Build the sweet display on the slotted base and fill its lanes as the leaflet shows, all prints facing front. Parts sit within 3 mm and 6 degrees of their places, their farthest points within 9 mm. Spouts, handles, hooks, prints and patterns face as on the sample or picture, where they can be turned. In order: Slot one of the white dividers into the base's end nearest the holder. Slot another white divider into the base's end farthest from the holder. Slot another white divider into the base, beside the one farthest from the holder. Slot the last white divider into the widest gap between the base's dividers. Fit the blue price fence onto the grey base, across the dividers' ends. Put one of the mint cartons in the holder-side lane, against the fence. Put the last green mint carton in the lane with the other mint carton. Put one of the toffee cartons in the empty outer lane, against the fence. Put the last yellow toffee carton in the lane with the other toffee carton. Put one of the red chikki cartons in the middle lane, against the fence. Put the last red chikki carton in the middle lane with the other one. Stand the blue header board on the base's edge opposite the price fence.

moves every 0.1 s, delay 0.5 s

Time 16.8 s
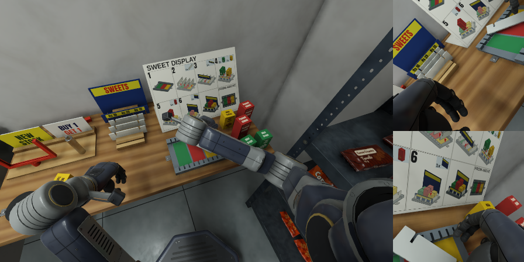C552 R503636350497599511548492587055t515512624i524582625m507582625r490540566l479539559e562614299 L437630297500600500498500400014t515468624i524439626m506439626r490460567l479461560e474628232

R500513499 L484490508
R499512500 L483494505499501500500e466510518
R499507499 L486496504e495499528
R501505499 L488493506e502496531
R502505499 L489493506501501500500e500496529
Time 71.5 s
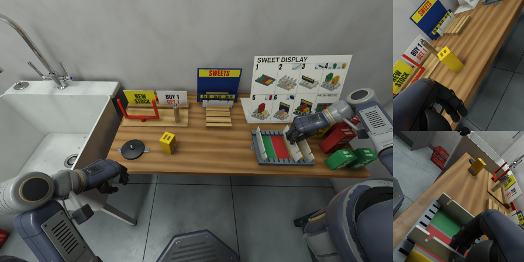C552 R597638344490599501401490502000t515538624i524553625m506553625r490542556l478541551e614586273 L437630297500600500448500415014t515468624i524439626m507440625r490460566l478460559e444635232

hold
hold
R500500499
R500501499
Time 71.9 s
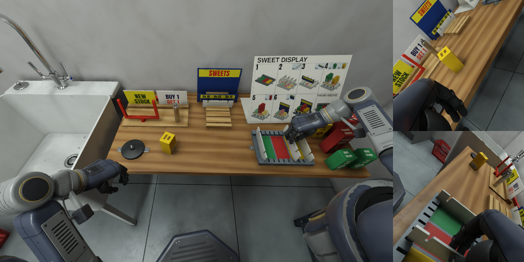C552 R597639345495600502400495504000t515538624i524553625m506553625r490542556l478541551e614586272 L437630297500600500448500415014t515468624i524439626m507440625r490460566l478460559e444635232

R499502499
R499504499501500499500
R499505499
R499506499500500500500e500499502
R500507500
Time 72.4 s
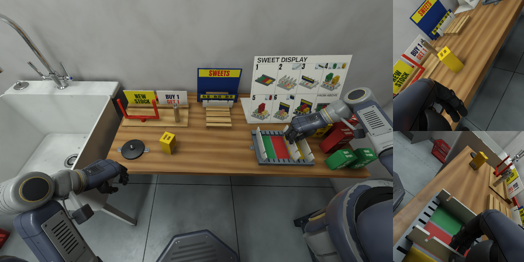C552 R597639345495600502400495505000t515538624i524553625m506553625r490542556l478541551e614586272 L437630297500600500448500415014t515468624i524439626m507440625r490460566l478460559e444635232

R500508500
hold
hold
hold
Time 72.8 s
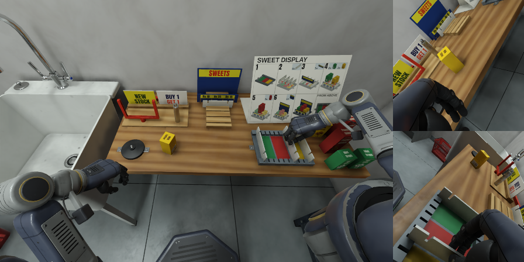C552 R597641345495600503400495504000t515538624i524553625m506553625r490542556l478541551e614587272 L437630297500600501448500415014t515468624i524439626m507440625r490460566l478460559e444635233

R500503499
Rt500508498i499496499m500497499
R500502499t500503500i500499500m500499500
R500500499t500499500i500501500m500501500
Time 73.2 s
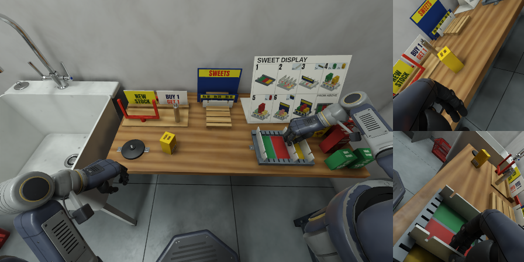C552 R597643345495600502400495504000t515539624i524553625m506553625r490542556l478541551e614587272 L437630297500600500448500415014t515468624i524439626m507440625r490460566l478460559e444635233

Rt500498500i500502500m500502500
R499499499t500497499i500503499m500503499
R499498499t500496500i500504500m500504500
R499496499i500503500m500503500
R499488499t500499500i500504500m500504500r500500503l500500503
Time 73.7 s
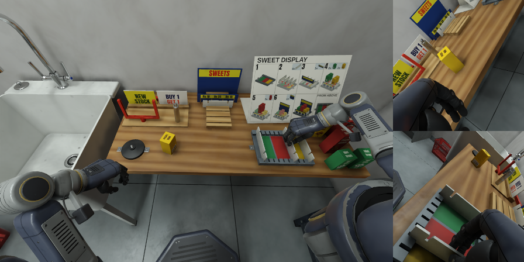C552 R597643345495600502400495504000t515538624i524553625m506553625r490542556l478541551e614587272 L437630297500600500448500415014t515468624i524439626m507440625r490460566l478460559e444635233

R498479501500501500500i500503500r500499504l500499503
R489473508500506500500t501500500m500502500r500498507l501498506
R478471517500513501500m500501501r500499504l500499504
R468480526500520501500t500499501r500500504l500500503e500496503
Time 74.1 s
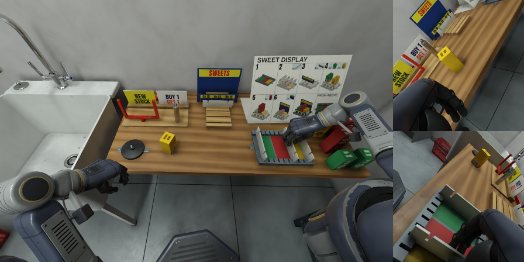C552 R597643345495600502400495505006t514535624i524556625m506557625r490542556l478541551e614587272 L437630297500600500448500415014t515468624i524439626m507440625r490460566l478460559e444635232

R461492532500525502500r500500502l500500502e497502505
R457498534501526502500r500500502e495506507
R457500535502527502500r500500502e494506510
R457500535502527502500l501500501e493503514
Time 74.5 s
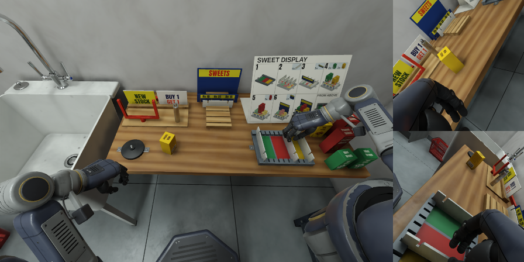C552 R595635347495600502400495509011t515534624i524560625m506560625r490541560l478540555e614584272 L437629297500600500448500415014t515468624i524439626m507440625r490460566l478460559e444635233

R457500535501527502500r500499501e492498519
R457501535502527501500
R457501536502527501500
R456500535502527501500
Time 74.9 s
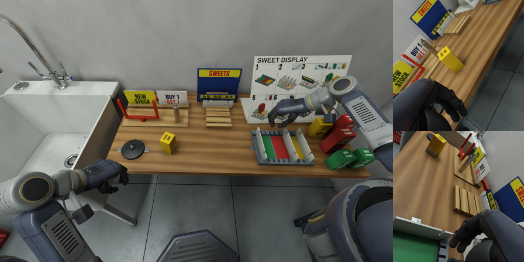C552 R581630359494600503408493538013t515533625i524560625m506561625r490541564l478540558e614585275 L437630297500600500448500415014t515468624i524439626m507440625r490460566l478460559e444635232

R456500535503527501500
R456500535503527501500
R458500535503527500500
R462501532503525500500e455498538
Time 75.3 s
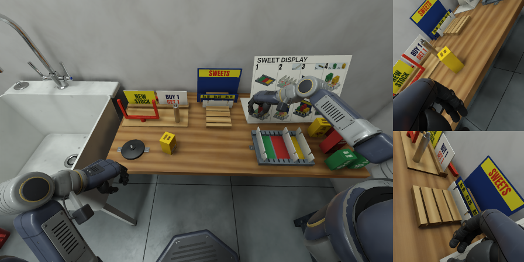C552 R561630377494600507434491575013t515533625i524560625m506561626r490540566l479539559e610584283 L437630297500600500448500415014t515468624i524439626m507440625r490460566l478460559e444635232

R467504527503521500500
R478507519502515499500
R488510510501509499500
R495506504
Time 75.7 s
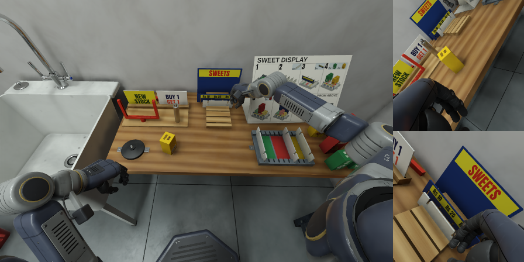C552 R541631393496599511470488595013t515533625i524560625m506561626r490540566l479540559e599580300 L437630297500600500448500415014t515468624i524439626m507440625r490460566l478460559e444635232

hold
hold
hold
R500508501
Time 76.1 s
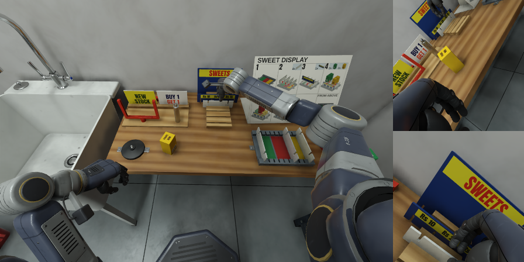C552 R528632404499599515498485599013t515533625i524560625m506561626r490540566l479540559e582580313 L437630297500600500448500415014t515468624i524439626m507440625r490460566l478460559e445635232

R501516503
R501518503
R500516501
R500509499
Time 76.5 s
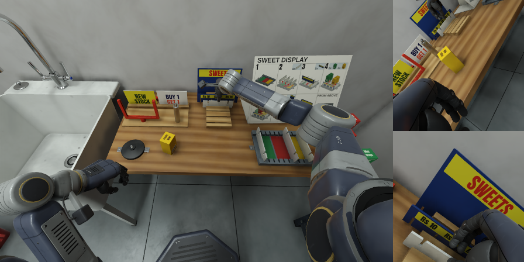C552 R526634407500599515503485599013t515533625i524560625m506561626r490540566l479540559e579581314 L437630297500600500448500415014t515468624i524439626m507440625r490460566l478460559e444635232

R500502499
hold
hold
Rt500506500i500497501m500495500
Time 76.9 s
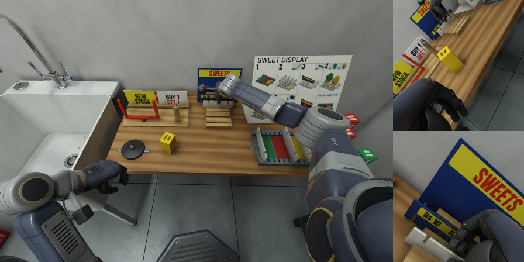C552 R527640408501599515503485599013t515533625i524560625m506561626r490540566l479540559e577584314 L437630297500600500448500415014t515468624i524439626m507440625r490460566l478460559e444635232

R500500499i500496501
Rt500507500i500495500m500494500
Rt500506499i500493499m500494499
Rt500504499i500493499m500497499
Rt501506498i499497499
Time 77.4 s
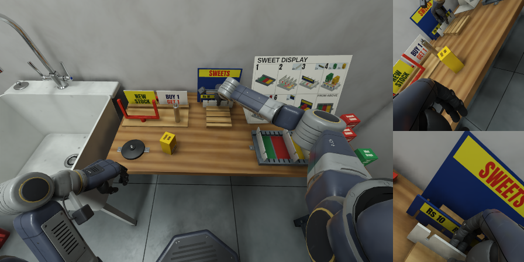C552 R527643408501599515503485599013t515533625i524560625m506561626r490540566l479540559e577585314 L437630297500600500448500415014t515468624i524439626m507440625r490460566l478460559e444635232

Rt501511496i499497498m499497498r500501498l500500498
R500498499t502515495i498496498m499495498r500500497
R500489498t501513495m499495497l500500497e502493502
R501478496500499500500i499494498m500494497r500500497e508488500
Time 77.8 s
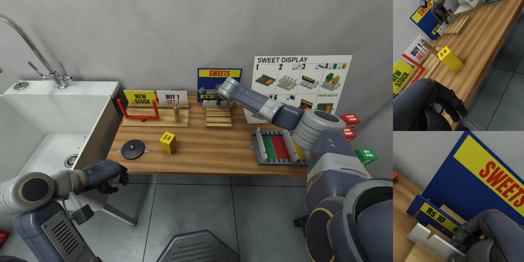C552 R527643408501599515503485599002t515539625i524556626m506555626r490540566l479540559e577585314 L437630297500600500448500415014t515468624i524439626m507440625r490460566l478460559e444635232

R507471485500492500500t501512496i499493497r500500497l501501498e523488493
R513470472500485500500r500500497l501501498e539488482
R520475461499478500500
R523481454499473500500i499495498r500500497l500500498
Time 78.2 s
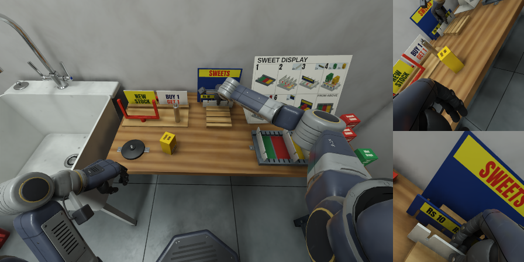C552 R527643408501599515503485599000t515540624i524555626m506555625r490540564l479540558e577585314 L437630297500600500448500415014t515468624i524439626m507440625r490460566l478460559e444635232

R525485451499471500500
R527488451498471499500r500501497l500500498
R530490453498470499500
R534492455498469500500
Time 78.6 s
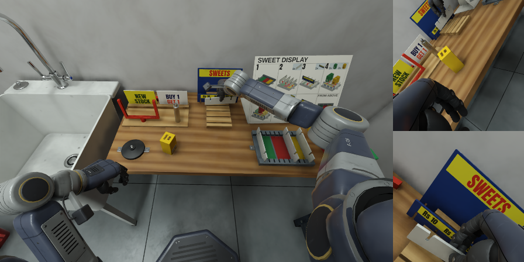C552 R530632402499599516492484598000t515540624i524554625m506555625r490540561l479540555e587580310 L437630297500600500448500415014t515468624i524439626m507440625r490460566l478460559e445635232

R537496458499469500500t502512496i498494498r499501499l500501499e516510465
R540499461499469500500e510510472
R544501465499469500500e506509479
R545504468499469500500r500502499e503505488
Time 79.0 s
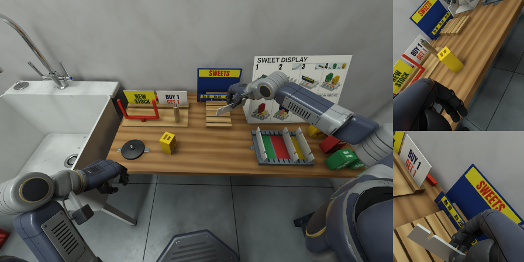C552 R540625381494599512452486587000t515540624i524555625m506555625r491540558l479540553e606578292 L437630297500600500448500415014t515468624i524439626m507440625r490460566l478460559e444635232

R545507470499470499500e501502495
R544511473499473499500e500499500
R534519478499479499500e499501502
R522525485499485499500e497505504
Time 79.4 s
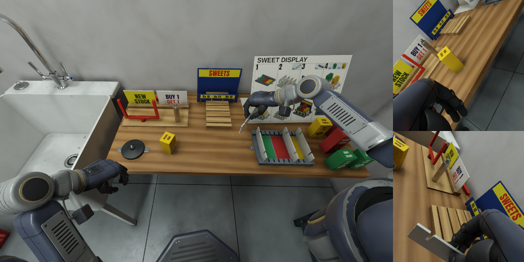C552 R556623363491599507418488556000t515540625i524555625m506555625r490541556l479541551e614581276 L437630297500600500448500415014t515468624i524439626m507440625r490460566l478460559e444635232

R511525492e496508504
R503520497500498500500e497507503
R500511499
hold
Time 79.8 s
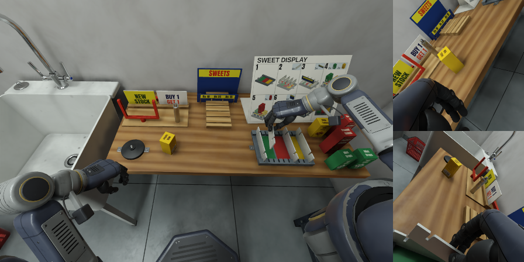C552 R576627349489599502402489516000t515540625i524555625m506555625r490543556l478542551e615583272 L437630297500600500448500415014t515468624i524439626m507440625r490460566l478460559e444635232

R499499499
hold
hold
R500500499500500499500
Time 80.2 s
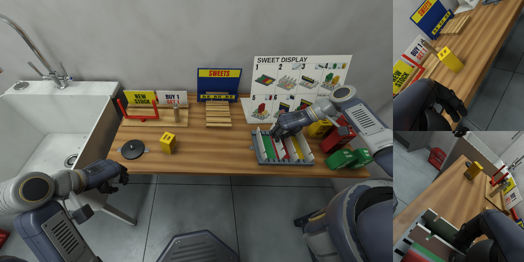C552 R582636345489599500401489503000t515540625i524555625m506555625r490543556l478542551e614586272 L437630297500600500448500415014t515468624i524439626m507440625r490460566l478460559e444635232

R500501498500501499500
R500501498500501499500
R500501499
R499501499
R499502499
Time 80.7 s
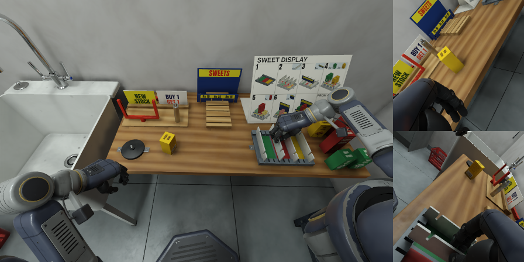C552 R582638345490599501401489503000t515540625i524555625m506555625r490543556l478542551e614586273 L437630297500600500448500415014t515468624i524439626m507440625r490460566l478460559e444635232

R499503499
R499504499
R499504499
R500505499
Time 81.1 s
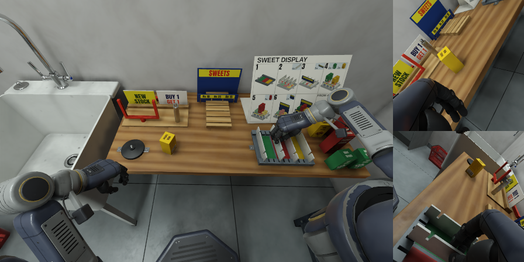C552 R582639345491600501400491504000t515540625i524555625m506555625r490543556l478542551e614586272 L437630297500600500448500415014t515468624i524439626m507440625r490460566l478460559e444635232

R500507499
R499508498
R499506498
R500504499
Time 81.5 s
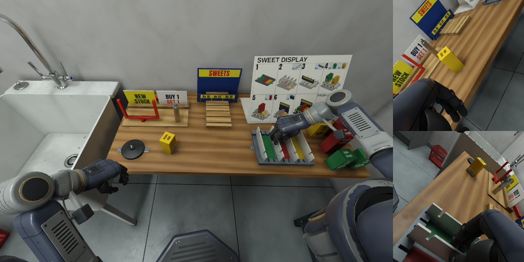C552 R582641345491600501401491503000t515540624i524555625m506555625r490543556l478542551e614587272 L437630297500600500448500415014t515468624i524439626m507440625r490460566l478460559e444635232

hold
hold
R500501499t501506498i499497499m500497499
R500500499t500501500i500500501m500499500
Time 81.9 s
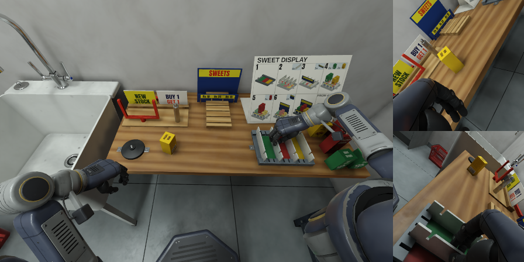C552 R582643345491600501401491504000t515540624i524555625m506555625r490543556l478542551e613588273 L437630297500600500448500415014t515468624i524439626m507440625r490460566l478460559e444635233

Rt500498500i500502500m500502500
R500499499t500497500i500503500m500503500
Rt500496499i500504499m500504499
R499497499t500494500i500505500m500505500r500499502l500499502
R498488499i500503500m500503500r500496503l500499504
R496478502500502500500t500497500r500499505l500499503
R487474514500510501500r500499503l501499505e502491503
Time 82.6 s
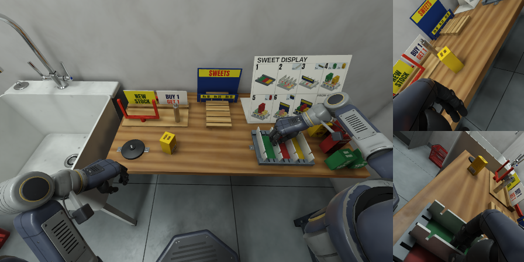C552 R582643345491600501401491503002t515539625i524556626m507556626r490543556l478542551e613588273 L437630297500600500448500415014t515468624i524439626m507440625r490460566l478460559e444635233

R477476527501519502500r500501505e500494506
R469484536501525502500l501499504e497499509
R464492542501528502500r500501503l500500502e494502512
R461496544502530503500r500500502e493502515
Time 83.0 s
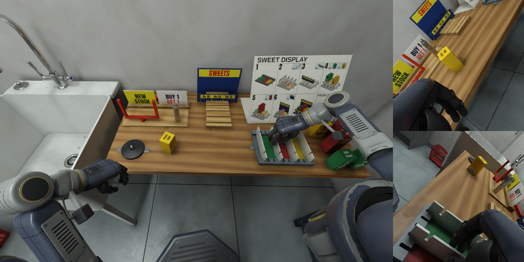C552 R582641345491600500400491503012t515534624i524561626m507561625r490541557l478541553e613588272 L437629297500600500448500415014t515468624i524439626m507440625r490460566l478460559e444635232

R461497544502531503500l500500501e492500517
R462497544503531502500e491494522
R462497544503530502500r500499501e489487528
R463497541503529502500e485485532
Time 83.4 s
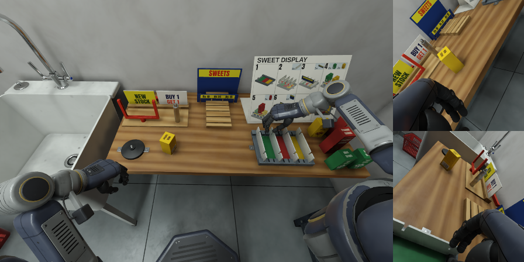C552 R573632357489599503405489529013t515533624i524561626m507561625r490541563l479539558e613585275 L437630297500600500448500415014t515468624i524439626m507440625r490460566l478460559e444635232

R465497539503527501500e478494533
R465497539504526501500e471499535
R466497539504527501500e464501537
R467497538504526500500e456502538
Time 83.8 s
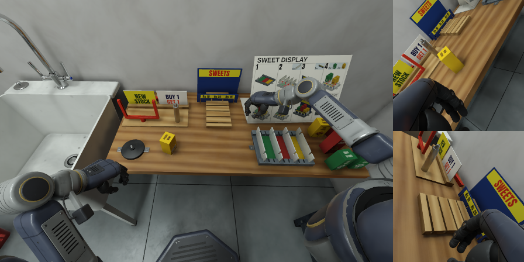C552 R557631377489599510428485568013t515533624i524561626m507561625r490541565l479539560e610584283 L437630297500600500448500415014t515468624i524439626m507440625r490460566l478460559e444635232

R468500537504525500500e450503535
R473504531503522500500
R483508521502515499500
R492508511502508499500
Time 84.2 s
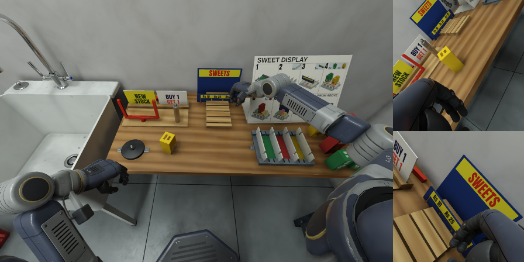C552 R544630393491598516457482589013t515533624i524561626m507561625r490540566l479539560e601580298 L437630297500600500448500415014t515468624i524439626m507440625r490460566l478460559e444635232

R498504504
hold
hold
hold
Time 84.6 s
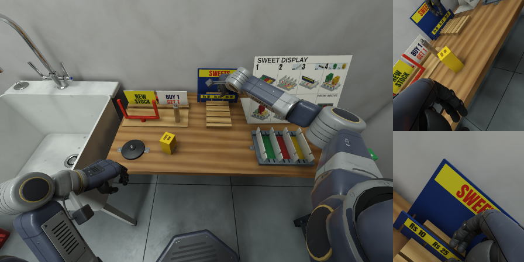C552 R529630412498597523497477597013t515533624i524561626m507561625r490540566l479539560e581581313 L437630297500600500447500415014t515468624i524439626m507440625r490460566l478460559e445635232

R500507502
R501515505
R500518505
R500516503
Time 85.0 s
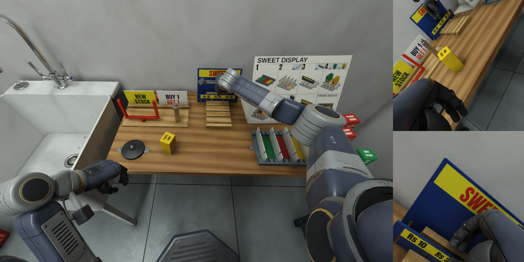C552 R527633415501597524504476597013t515533624i524561626m507561625r490540566l479539560e575582315 L437630297500600500448500415014t515468624i524439626m507440625r490460566l478460559e445635232

R500509501
hold
hold
R500500499t500504500i500495500m500496500
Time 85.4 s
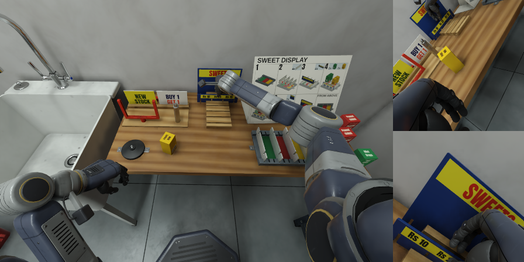C552 R527636417501597524504476597013t515533624i524561626m507561625r490540566l479539560e574584316 L437630297500600500448500415014t515468624i524439626m507440625r490460566l478460559e445635232

Ri500494500m500495500
Rt500504500i500494499m500495500
Rt500504500i500493499m500495500
Rt500504500i500495500m500495500
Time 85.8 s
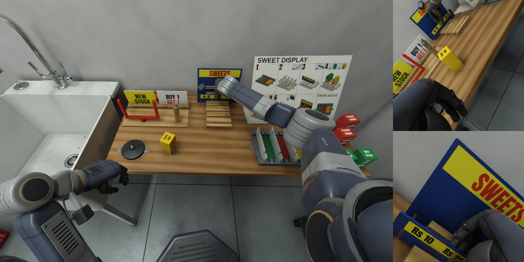C552 R527641418501597524503476597013t515533624i524561626m507561625r490540566l479539560e572586316 L437630297500600500448500415014t515468624i524439626m507440625r490460566l478460559e445635232

Rt500499500i500499500m500497500
Rt500504498i499499499m499499499l500500499
R500498498t501509497i499497498m499498498r500500497l500500497
R500489496t501513496i499496498m499497498l501500497
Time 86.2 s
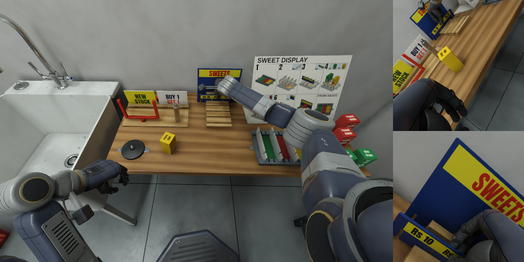C552 R527641418501597524504475597004t515537624i524555625m507556625r490540566l479539560e571586316 L437630297500600500448500415014t515468624i524439626m507440625r490460566l478460559e445635232

R500477495t501511497m500496498r500500497e508488502
R500467493i499494498m500495498r500500497l501501498
R499462491l500500498
R500459488r500500497l500500498
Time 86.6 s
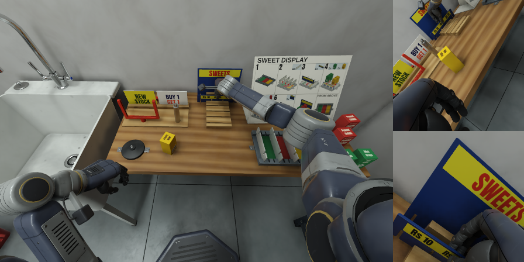C552 R527641418501597524504476597002t515537624i524553625m506554625r490540566l479539559e571586316 L437630297500600500448500415014t515468624i524439626m507440625r490460566l478460559e445635232

R502461482i498495498r500500497l500500498e516483497
R506471466499499500500e526488490
R509483450498499500500r499501498l500501498e533497482
R512492443498500500500e534504477
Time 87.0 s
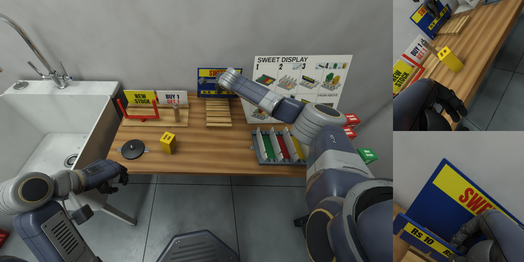C552 R527630416501597525504475597000t515539624i524553625m506554625r491540562l479540556e575581316 L437629297500600500448500415014t515468624i524439626m507440625r490460566l478460559e444635232

R513498441498500500500e531506475
R514501441498500500500r500501498l500501498e530507472
R516502443498500500500e529506469
R522503445497500500500e529507464
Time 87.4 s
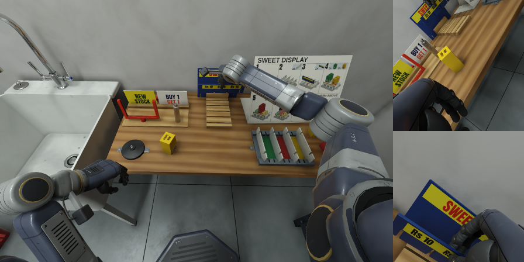C552 R529616404501597524503476597000t515538624i523553625m506554625r491540559l479540553e584575313 L437630297500600500448500415014t515468624i524439626m507440625r490460566l478460559e445635232

R529505447r500502499e530506457
R535506452497500500500e530504450
R540506457e528501442 L500499499
R545507462498499500500e524498434
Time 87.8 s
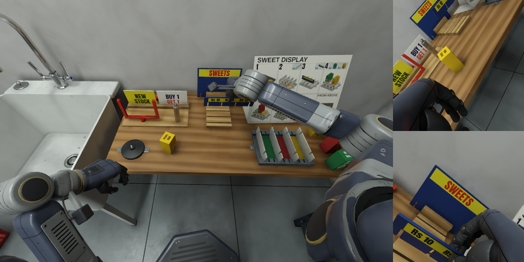C552 R534614378501597522503478597000t515538624i523553625m506554625r490541557l478541552e599578301 L437629297500600500448500415014t515468624i524439626m507440625r490460566l478460559e444635232

R549508466498499500500e518495429
R551508470498500500500e511491430
R549508474498500500500e505487435
R538507481
